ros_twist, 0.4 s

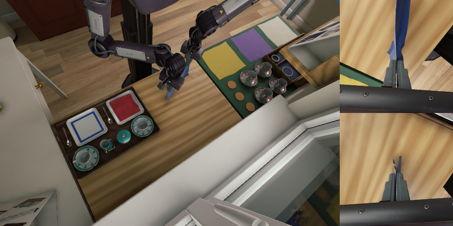R 359 -120 144, 1 0 -100, -94 -35 -1, 2. L 288 71 144, 0 0 -100, -94 -34 0, 2. Base. Camera 630 -444 886, -21 30 -93, 62 78 12

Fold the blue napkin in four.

right_twist: {linear: {x: -0.001, y: -0.001, z: 0.000}, angular: {x: 0.00, y: 0.00, z: 0.00}}
right_gripper: {position: 0.000}
left_twist: {linear: {x: -0.001, y: 0.001, z: 0.000}, angular: {x: 0.00, y: 0.00, z: 0.00}}
left_gripper: {position: 0.000}
cmd_vel: {linear: {x: 0.000, y: 0.000}, angular: {z: 0.000}}
